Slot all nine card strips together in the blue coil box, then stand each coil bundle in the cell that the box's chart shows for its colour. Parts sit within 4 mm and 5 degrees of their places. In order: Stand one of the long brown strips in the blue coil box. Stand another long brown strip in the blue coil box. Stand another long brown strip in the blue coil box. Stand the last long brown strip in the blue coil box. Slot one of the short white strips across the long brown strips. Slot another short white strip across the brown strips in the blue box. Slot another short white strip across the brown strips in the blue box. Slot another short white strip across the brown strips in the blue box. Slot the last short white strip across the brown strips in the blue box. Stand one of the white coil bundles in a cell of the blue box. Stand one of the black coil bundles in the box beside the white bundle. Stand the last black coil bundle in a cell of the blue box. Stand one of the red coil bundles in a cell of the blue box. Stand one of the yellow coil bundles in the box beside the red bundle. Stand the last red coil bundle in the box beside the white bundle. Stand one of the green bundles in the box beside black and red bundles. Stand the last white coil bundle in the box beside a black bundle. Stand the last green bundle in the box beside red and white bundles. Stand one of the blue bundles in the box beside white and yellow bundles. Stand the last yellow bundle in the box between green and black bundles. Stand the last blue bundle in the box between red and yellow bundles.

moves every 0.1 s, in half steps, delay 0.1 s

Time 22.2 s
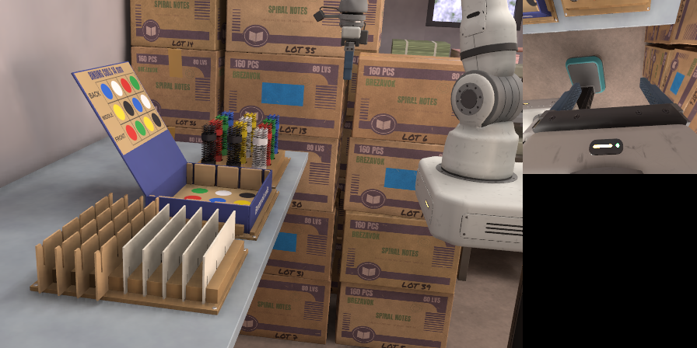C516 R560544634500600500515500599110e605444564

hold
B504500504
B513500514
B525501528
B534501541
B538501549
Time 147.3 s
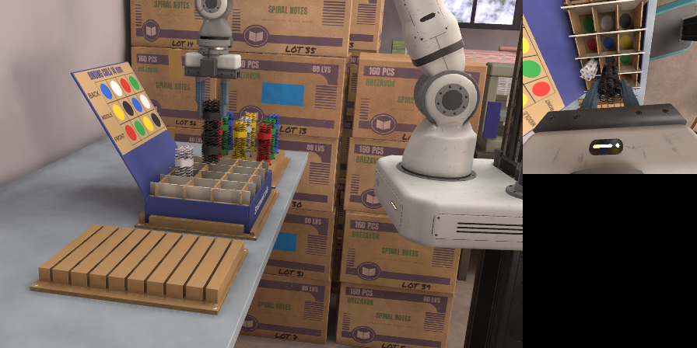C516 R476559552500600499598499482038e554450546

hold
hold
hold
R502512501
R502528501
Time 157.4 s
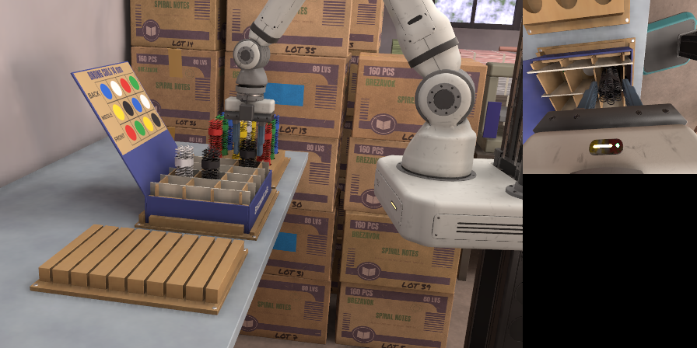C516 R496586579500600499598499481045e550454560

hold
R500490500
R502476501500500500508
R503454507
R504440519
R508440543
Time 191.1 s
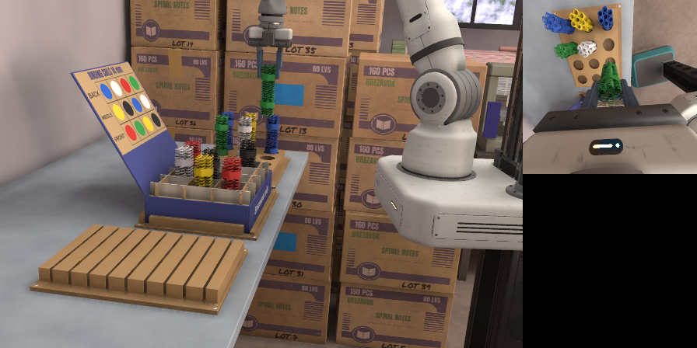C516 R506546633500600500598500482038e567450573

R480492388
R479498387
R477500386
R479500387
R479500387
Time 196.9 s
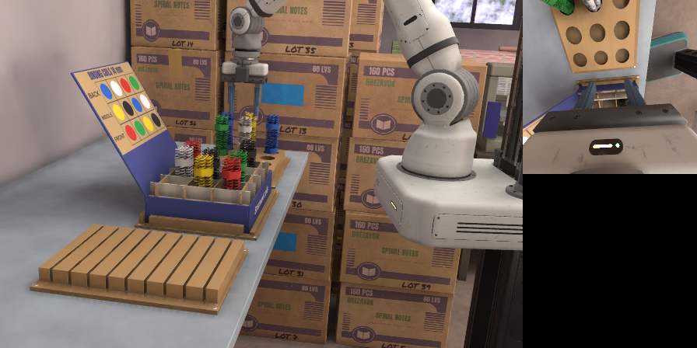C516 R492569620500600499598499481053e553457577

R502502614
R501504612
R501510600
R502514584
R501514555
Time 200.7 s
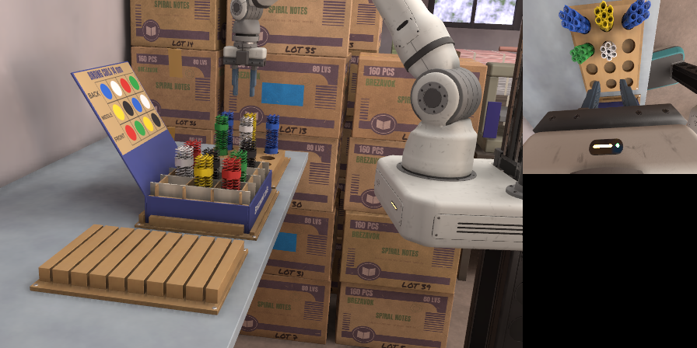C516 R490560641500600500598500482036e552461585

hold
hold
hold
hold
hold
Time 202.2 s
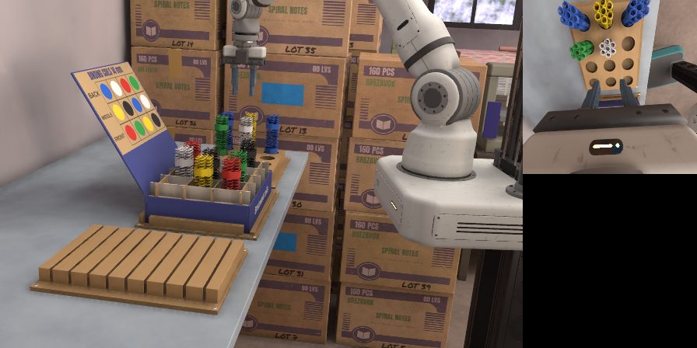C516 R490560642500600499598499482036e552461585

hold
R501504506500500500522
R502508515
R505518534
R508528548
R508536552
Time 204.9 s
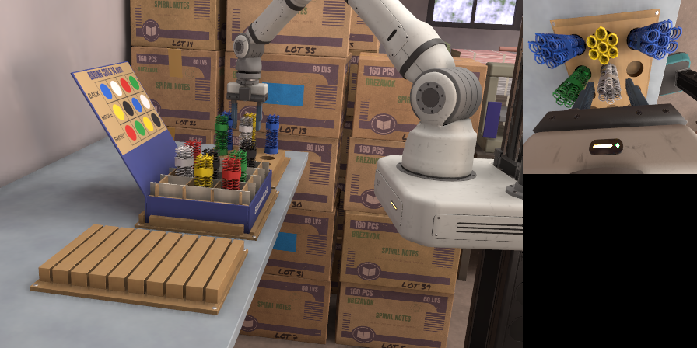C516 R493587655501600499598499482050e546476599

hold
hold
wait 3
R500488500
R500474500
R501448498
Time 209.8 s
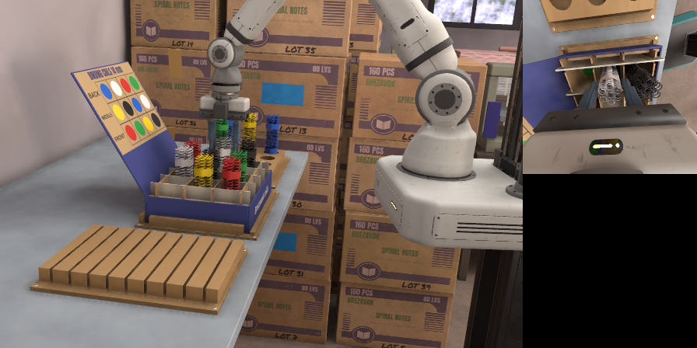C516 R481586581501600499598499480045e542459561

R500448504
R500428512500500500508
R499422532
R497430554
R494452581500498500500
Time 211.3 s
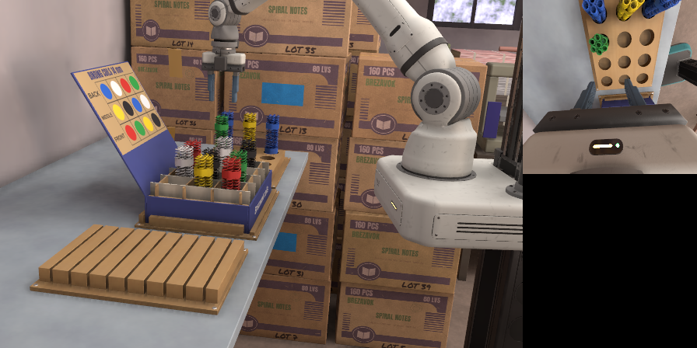C516 R476566647501600498598499482053e541473591

R495530572
R498530544
R498526522
R497516508
hold
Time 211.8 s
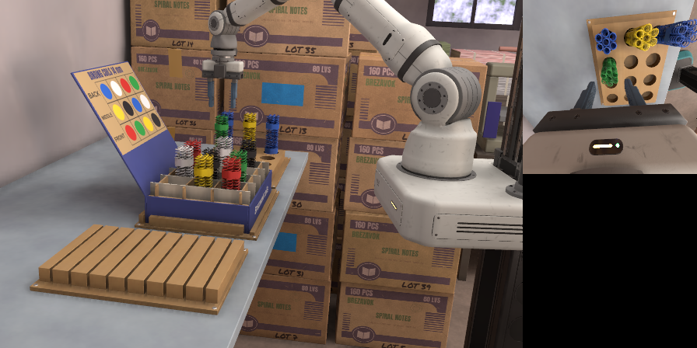C516 R475573658501600499598499482053e538482599

hold
R501500498
hold
hold
hold
R500512500
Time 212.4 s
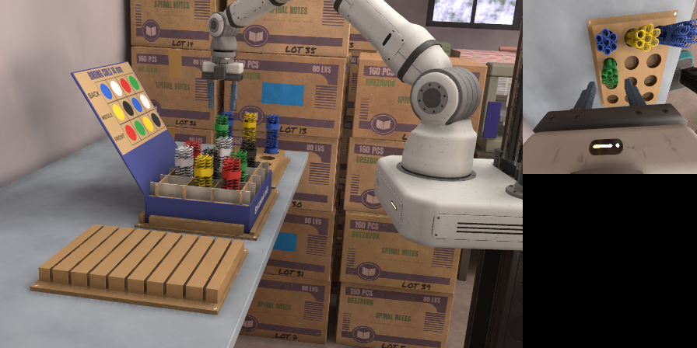C516 R475573658500600499598499482053e539482599

R500528500
R500548500
R500558500
R502552501
R502536501
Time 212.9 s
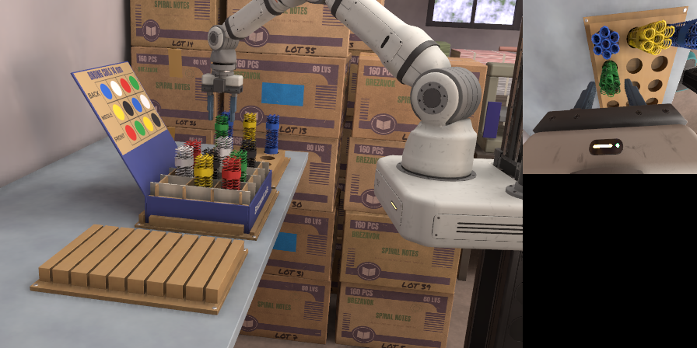C516 R475585658501600499598499482053e536486601

R500518500
hold
hold
R500498500500500500483
hold
hold
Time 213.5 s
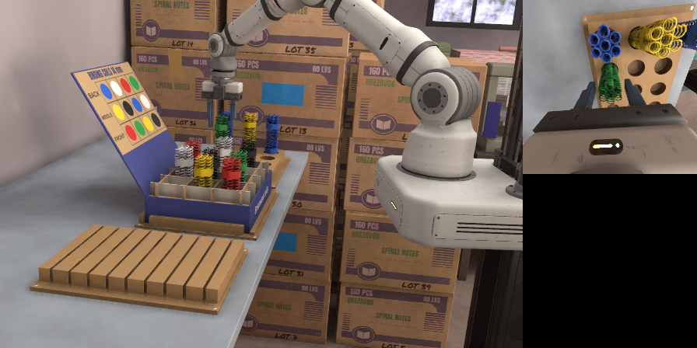C516 R475587658501600499598499482048e536487601

hold
hold
hold
R503490499
R501474498
R501448498
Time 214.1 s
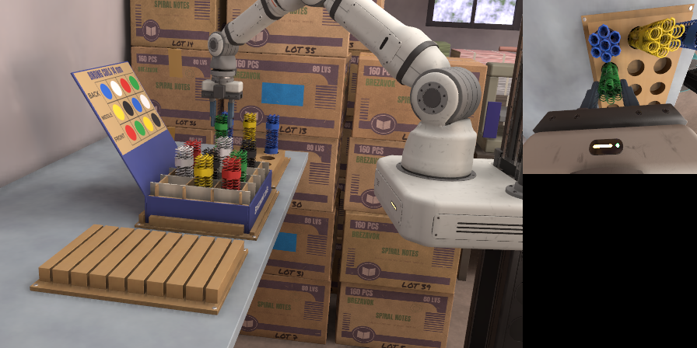C516 R475585658501600499598499482038e536486601

R499426494
R498412480
R496406465
R493420439
R492440419500502500500
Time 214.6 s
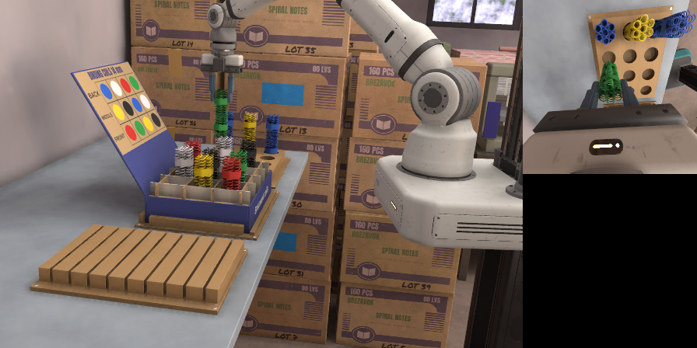C516 R474564650500600499598500482038e541474593

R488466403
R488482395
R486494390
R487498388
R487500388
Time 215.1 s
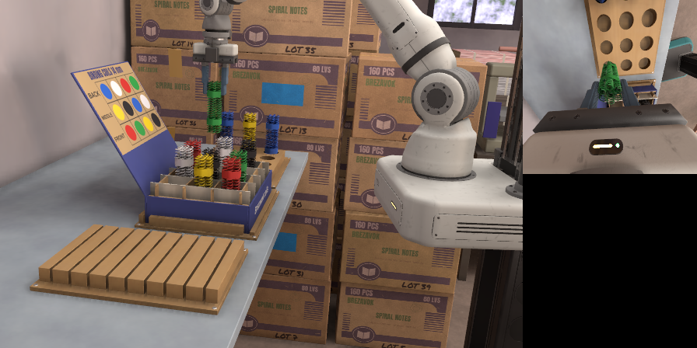C516 R471559622500600499598499481038e543463577

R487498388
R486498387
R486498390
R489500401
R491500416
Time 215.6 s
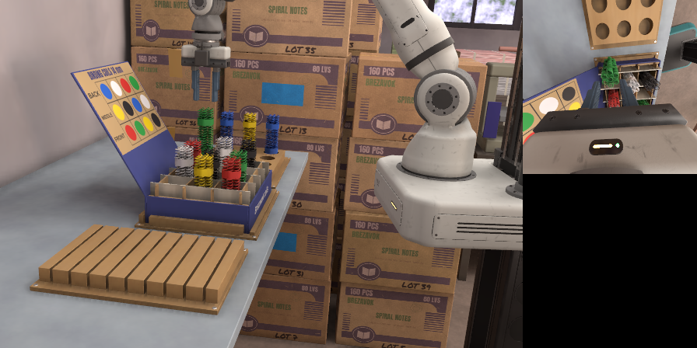C516 R468559594501600500598499481036e545457564

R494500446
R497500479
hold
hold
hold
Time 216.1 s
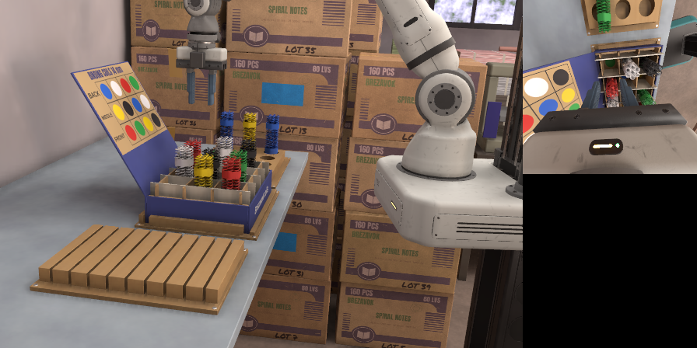C516 R467559587501600499598499481036e545457561

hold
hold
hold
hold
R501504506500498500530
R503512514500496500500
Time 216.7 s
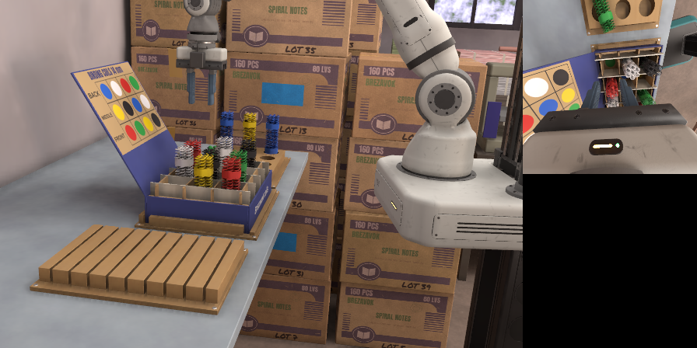C516 R467559587501600499598499481036e545457561

R508526529500492500500
R510540544499488502500
R514554561497484501500
R517562570497482501500
R518566573497480501500
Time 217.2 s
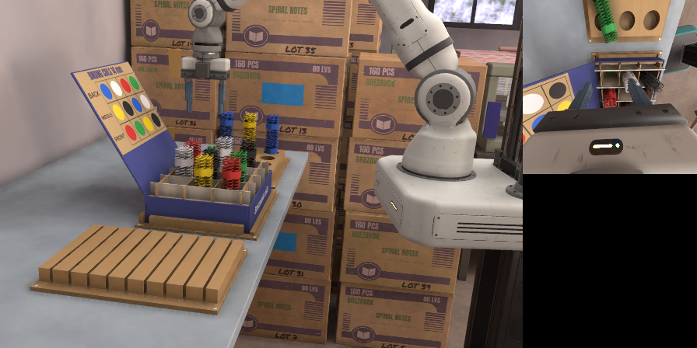C516 R469569598500600498600499492066e541461569

R517564570497480501500
R514560561499484502500
R511552547500488500500
R506538528500492500500
R501524513
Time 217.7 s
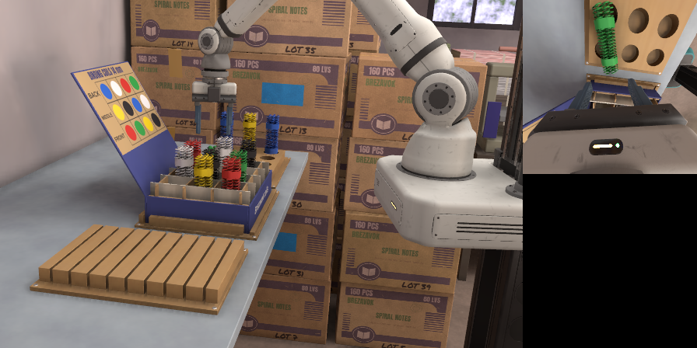C516 R473584613500600496600500506066e537469579

R501514503
hold
hold
R500500500
hold
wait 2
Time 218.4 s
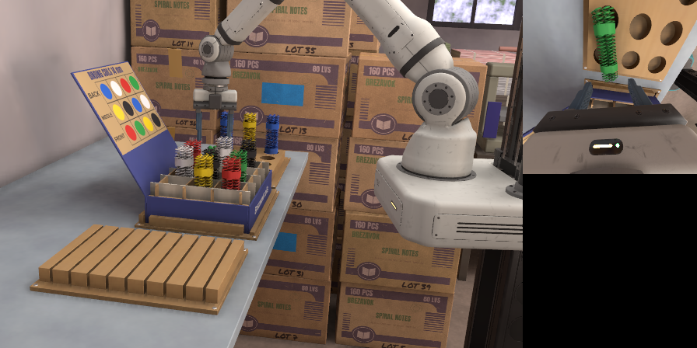C516 R473587614500600496600500507066e536470580

R501514498500498500500
R500528496
R500542496500498500500
R499548494
R499550497500498500500
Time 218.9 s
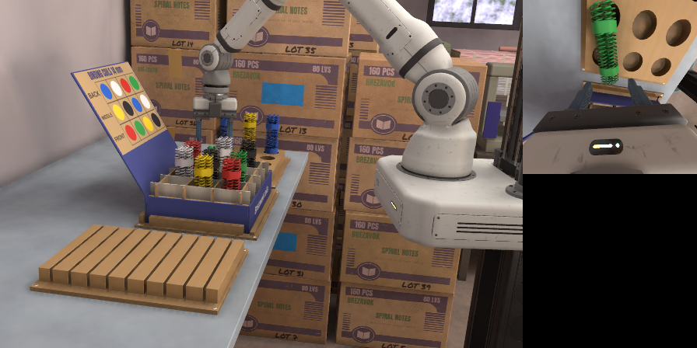C516 R473595613500600496600500508066e533474581

R498546499
R500538500
R500530500
R501516498
R500506500
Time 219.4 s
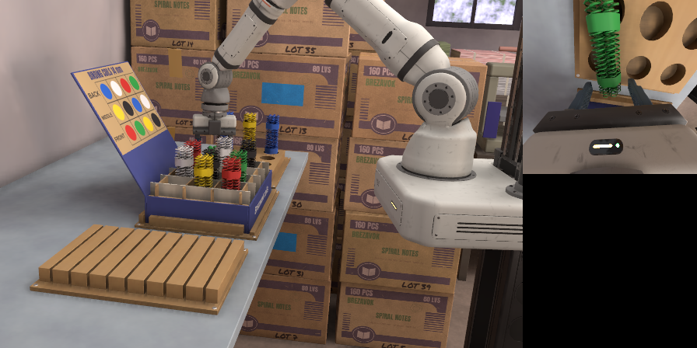C516 R473604613500600496600500509066e529479583

hold
R500498500502500501496
R500498500
R500500500500500500500
R502500501498500499496
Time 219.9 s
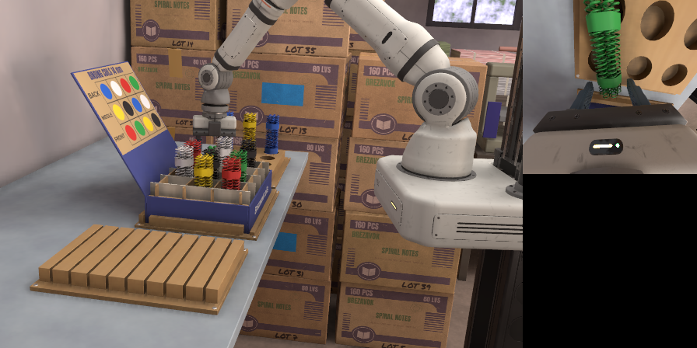C516 R473604613500600496600500509062e529478583

hold
R500498500500500500496
hold
R500500500500500500496
R500500500
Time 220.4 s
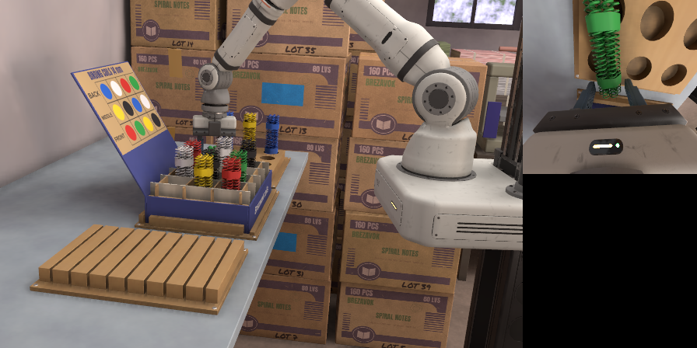C516 R473604613500600496600500509050e529479583

R500500500500500500496
hold
R500500500500500500496
hold
R500500500500500500496
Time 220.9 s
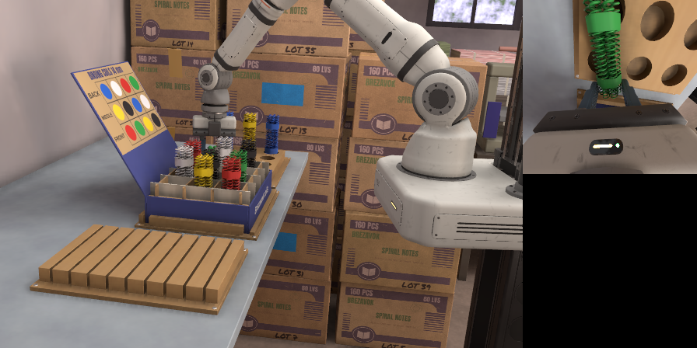C516 R473604613500600496600500509042e529479583

hold
R500498500500500500496
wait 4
R501490498
R501476498
R502460501498502503500
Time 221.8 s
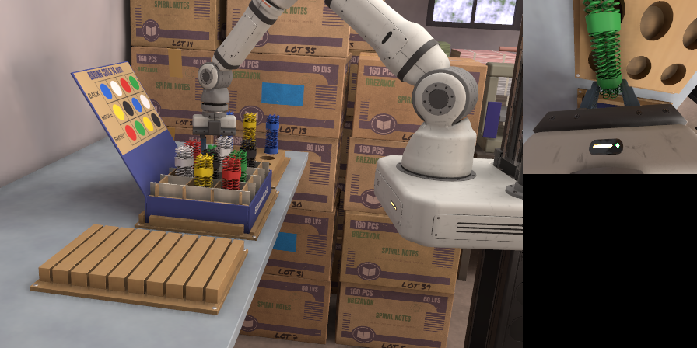C516 R473602613500600496600500509039e530477582

R501450506495506504500
R500448507487510509500
R497456508481514512500
R498466511477516514500
R498476511473518516500
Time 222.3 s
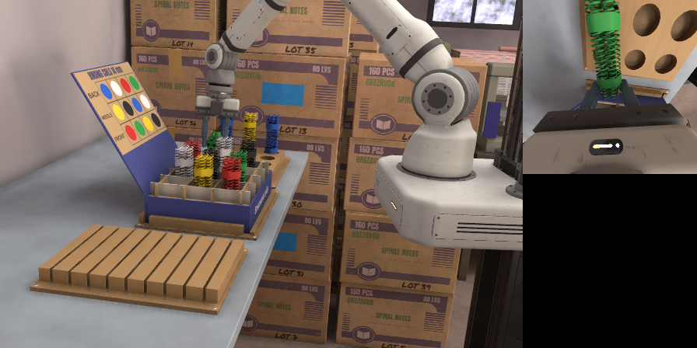C516 R473590615491598484600509498039e537472584

R498478511472520518500
R497478512472522518500
R497478512473520516500
R497480512473520516500
R499480513472520518500
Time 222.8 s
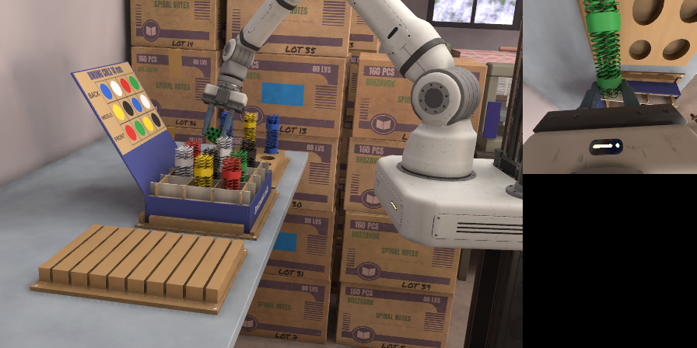C516 R472585618471589464595521476039e542473592

R499478513472520518500
R499478513474522519500
R497478512475522517500
R497478512473520516500
R497480512472520518500
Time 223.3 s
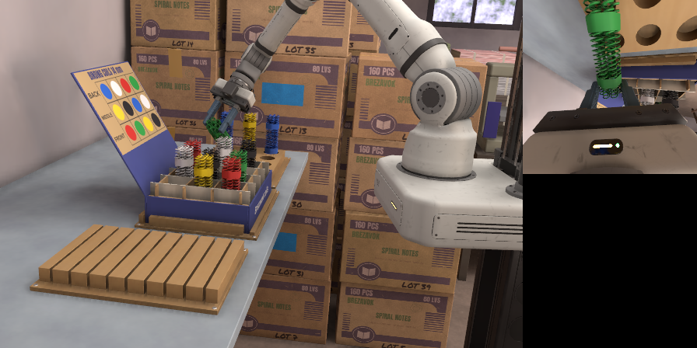C516 R471579621450572452584526453039e547474599

R499480513472520518500
R500480512472520518500
R500480512472520518500
R501482513473520516500
R504482512475520517500
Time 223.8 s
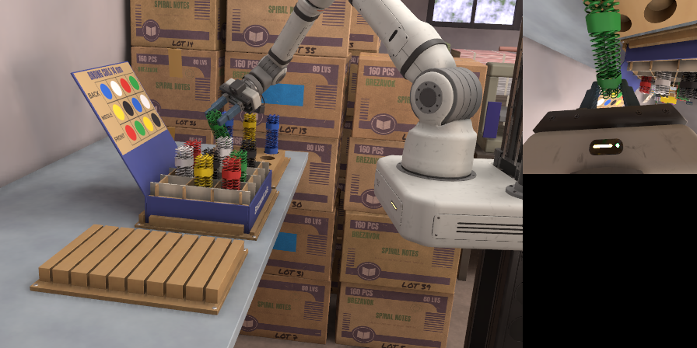C516 R471574625431549447569524432039e551477605

R504480512474522519500
R507482511472522518500
R509484513472520518500
R511486509472520518500
R512488507472520518500
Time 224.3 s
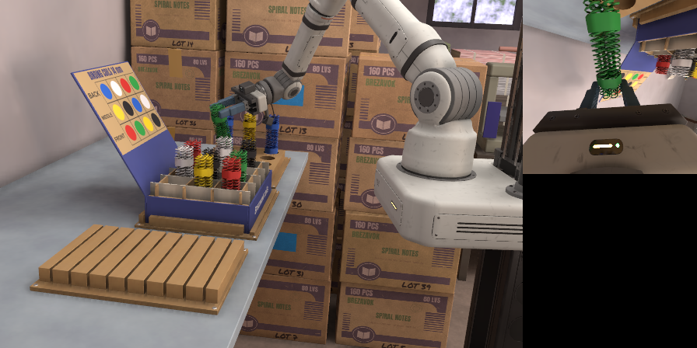C516 R473570628415524453551515415039e554480609

R513490506473520516500
R510494506475520517500
R508500505479516515500
R508506505481514512500
R508510503487508509500
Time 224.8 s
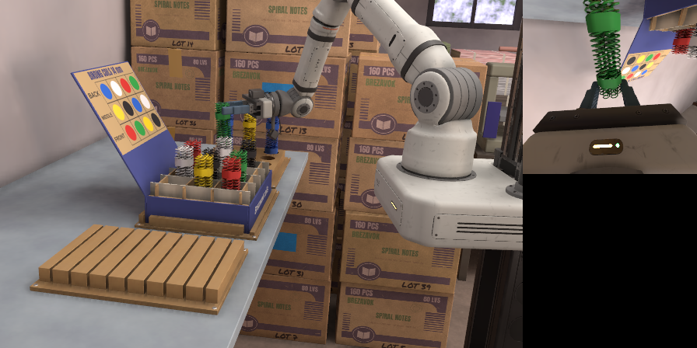C516 R475569630406503465535501406039e554484613

R504510500494504506500
R502508501
hold
hold
R501500498
R500502500
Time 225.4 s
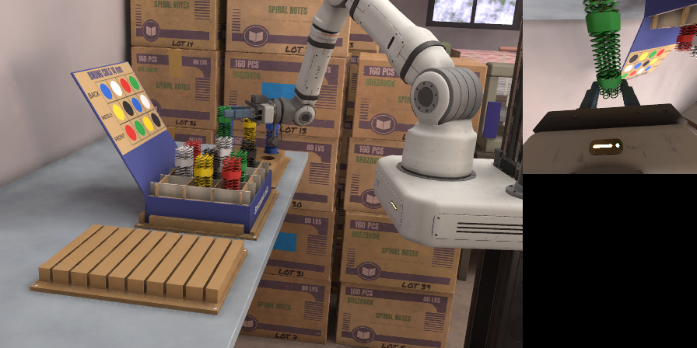C516 R476571630406500467533499406039e553486615

hold
hold
hold
R501502498
R500506500
R500510500
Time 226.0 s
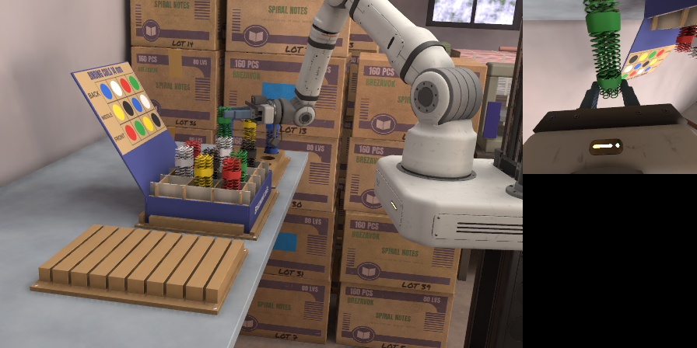C516 R476572630406500467533499406039e553487615

R500510500
R500512500
R500512500
R500512500
R500510500
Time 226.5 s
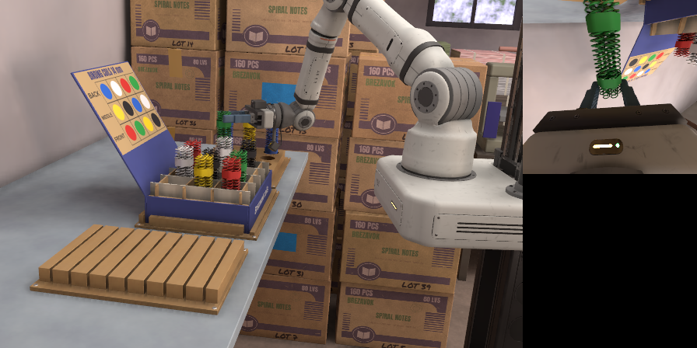C516 R476575630406500467533499406039e552490616

R501510498
R501508498
R500508500
R500500500
hold
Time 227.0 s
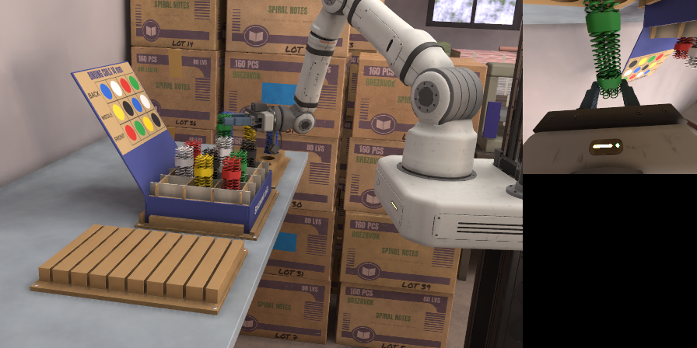C516 R476576630406499467533499406039e552491617

hold
hold
hold
hold
R500500500500500500517
hold
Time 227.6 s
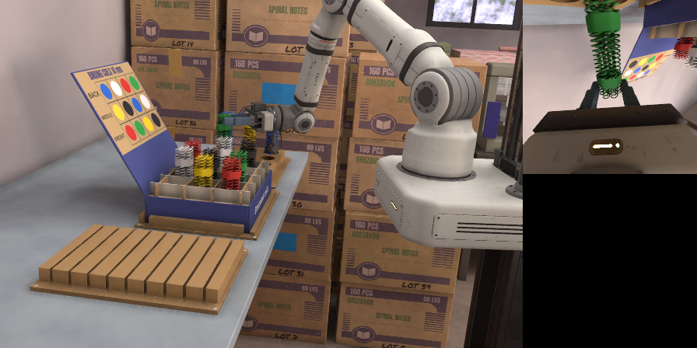C516 R476576630406500467533499406039e552490617

hold
hold
hold
hold
hold
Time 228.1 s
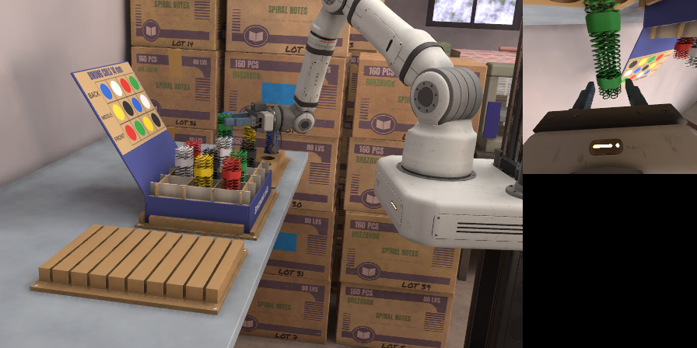C516 R476576630406500467533499406056e552491617

hold
hold
hold
hold
hold
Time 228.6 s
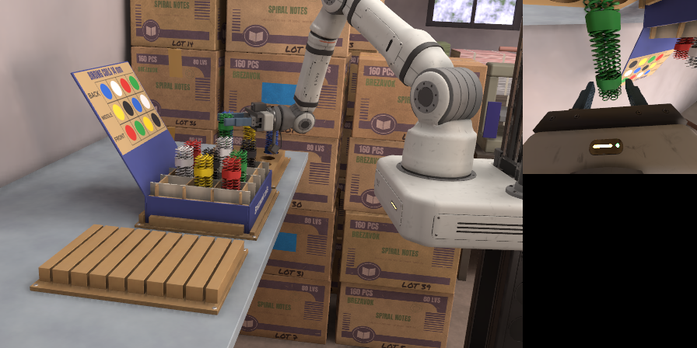C516 R476576630406500467533499406056e552491617

hold
hold
R500488500
R500476500
R501458498501500498500
